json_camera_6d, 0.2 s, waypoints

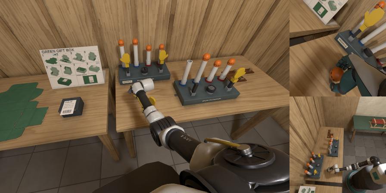R -43 -3 921, 0 66 75, -42 -68 60, 56, tips 15 12 124, 21 82 125, 4 82 125, -12 83 122, -28 86 109. Base. Head -25 48. Camera 721, 0 -66 -75
{"arm": {"position": [-0.043, -0.003, 0.921], "rotation": [-0.910, 0.310, -0.277, -0.416, -0.682, 0.602], "gripper": 0.056, "thumb": [0.015, 0.012, 0.124], "index": [0.021, 0.082, 0.125], "middle": [0.004, 0.082, 0.125], "ring": [-0.012, 0.083, 0.122], "little": [-0.028, 0.086, 0.109]}, "base": [0.000, 0.000, 0.000], "head": [-0.435, 0.839]}

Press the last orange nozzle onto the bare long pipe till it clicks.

{"arm": {"position": [-0.043, -0.004, 0.921], "rotation": [-0.910, 0.310, -0.276, -0.415, -0.682, 0.602], "gripper": 0.050, "thumb": [0.015, 0.017, 0.124], "index": [0.021, 0.077, 0.125], "middle": [0.004, 0.077, 0.125], "ring": [-0.012, 0.078, 0.122], "little": [-0.028, 0.081, 0.109]}, "base": [0.000, 0.000, 0.000], "head": [-0.435, 0.839]}
